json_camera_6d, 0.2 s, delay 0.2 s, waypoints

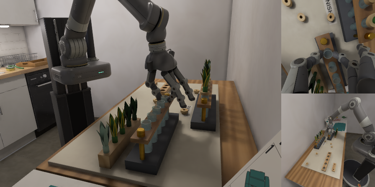R 90 9 752, 17 91 38, 76 12 -64, 24, tips 0 -25 175, 30 97 176, 0 22 178, -30 95 175. Camera 380, -5 -95 -30
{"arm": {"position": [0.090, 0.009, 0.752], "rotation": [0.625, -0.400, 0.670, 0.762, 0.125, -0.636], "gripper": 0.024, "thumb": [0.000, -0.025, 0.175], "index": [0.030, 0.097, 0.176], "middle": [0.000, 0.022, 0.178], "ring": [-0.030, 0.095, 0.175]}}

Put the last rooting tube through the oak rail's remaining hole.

{"arm": {"position": [0.090, 0.009, 0.752], "rotation": [0.626, -0.400, 0.670, 0.762, 0.129, -0.635], "gripper": 0.017, "thumb": [0.000, -0.025, 0.176], "index": [0.030, 0.097, 0.176], "middle": [0.000, 0.021, 0.178], "ring": [-0.030, 0.095, 0.175]}}
